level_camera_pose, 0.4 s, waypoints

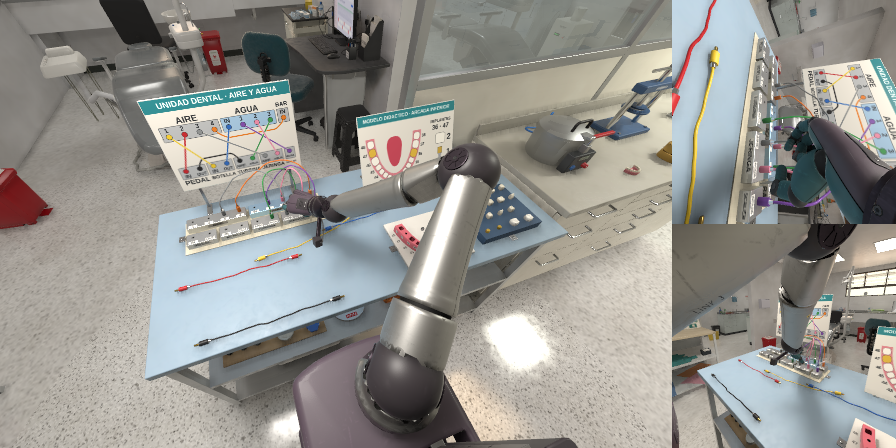R -125 684 630, -5 78 62, -97 -18 15, 12, tips 17 27 107, 18 66 108, 6 43 74, -10 40 66, -21 39 59. Base. Camera 1606, 0 77 64, 100 0 0
R469671408495578562403482515012t500500500i500500500m500500500r500500500l500500500 B500500500

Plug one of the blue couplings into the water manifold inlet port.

R486671410486598515418480554013l499500499
